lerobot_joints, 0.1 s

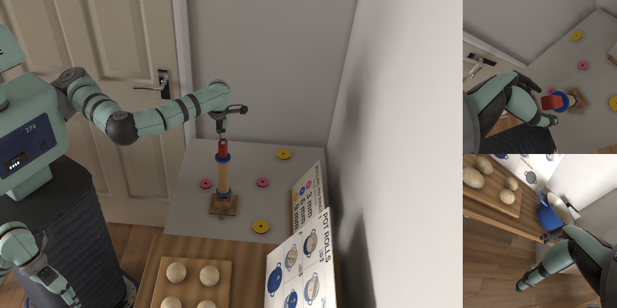R joints 22 15 -9 130 63 -141 76, 427 -191 241, 0 0 -100, 100 0 0, 81, tips 13 -10 103, 18 89 104, 3 90 105. L joints 104 1 109 92 -79 -99 91, 444 455 333, 23 -25 -94, 63 -69 35, 36, tips 13 -6 105, 13 -73 106, 5 -36 62. Torso joints 317. Base. Camera 1090 -381 1262, -43 59 -69, 81 59 0
{"right_j1.pos": 22.1, "right_j2.pos": 14.8, "right_j3.pos": -9.0, "right_j4.pos": 130.0, "right_j5.pos": 62.6, "right_j6.pos": -140.7, "right_j7.pos": 76.2, "right_grip.pos": 100, "right_thumb_x.pos": 12.6, "right_thumb_y.pos": -10.3, "right_thumb_z.pos": 103.3, "right_index_x.pos": 17.8, "right_index_y.pos": 89.0, "right_index_z.pos": 104.3, "right_middle_x.pos": 3.4, "right_middle_y.pos": 89.6, "right_middle_z.pos": 105.3, "left_j1.pos": 104.3, "left_j2.pos": 1.1, "left_j3.pos": 108.5, "left_j4.pos": 92.4, "left_j5.pos": -79.4, "left_j6.pos": -98.9, "left_j7.pos": 90.8, "left_grip.pos": 45, "left_thumb_x.pos": 12.7, "left_thumb_y.pos": -6.0, "left_thumb_z.pos": 104.5, "left_index_x.pos": 12.9, "left_index_y.pos": -72.7, "left_index_z.pos": 105.7, "left_middle_x.pos": 4.8, "left_middle_y.pos": -36.3, "left_middle_z.pos": 61.9, "t1.pos": 317.1, "forward.pos": 0.0, "left.pos": 0.0, "turn_left.pos": 0.0}

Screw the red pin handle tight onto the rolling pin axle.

{"right_j1.pos": 22.1, "right_j2.pos": 14.8, "right_j3.pos": -9.0, "right_j4.pos": 130.0, "right_j5.pos": 62.7, "right_j6.pos": -140.7, "right_j7.pos": 76.2, "right_grip.pos": 100, "right_thumb_x.pos": 12.6, "right_thumb_y.pos": -10.3, "right_thumb_z.pos": 103.3, "right_index_x.pos": 17.8, "right_index_y.pos": 89.0, "right_index_z.pos": 104.3, "right_middle_x.pos": 3.4, "right_middle_y.pos": 89.6, "right_middle_z.pos": 105.3, "left_j1.pos": 106.9, "left_j2.pos": 4.4, "left_j3.pos": 113.0, "left_j4.pos": 88.0, "left_j5.pos": -82.3, "left_j6.pos": -105.5, "left_j7.pos": 123.9, "left_grip.pos": 38, "left_thumb_x.pos": 12.7, "left_thumb_y.pos": -11.0, "left_thumb_z.pos": 104.5, "left_index_x.pos": 12.9, "left_index_y.pos": -69.7, "left_index_z.pos": 105.7, "left_middle_x.pos": 4.8, "left_middle_y.pos": -37.0, "left_middle_z.pos": 61.3, "t1.pos": 317.1, "forward.pos": 0.0, "left.pos": 0.0, "turn_left.pos": 0.0}
